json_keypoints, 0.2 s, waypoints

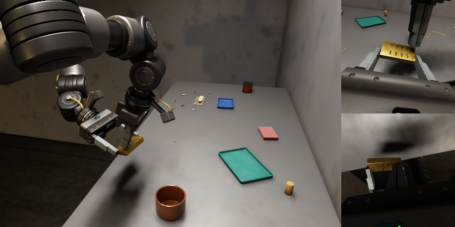R 492 -292 112, -27 23 -94, -65 -76 0, 1. L 500 -248 82, 52 -78 -35, -84 -54 -5, 80. Camera 333 -880 472, 40 81 -42, 89 -45 -1
{"right": {"points": [523.7, -320.0, 224.0, 498.5, -284.0, 111.9, 484.8, -300.0, 111.8]}, "left": {"points": [437.1, -154.9, 124.0, 457.7, -275.3, 79.5, 541.7, -221.5, 85.0]}}

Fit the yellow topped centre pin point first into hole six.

{"right": {"points": [523.9, -319.6, 222.1, 499.8, -282.3, 109.9, 483.7, -301.6, 109.8]}, "left": {"points": [436.8, -154.5, 124.5, 461.7, -272.3, 80.8, 537.2, -224.0, 85.7]}}
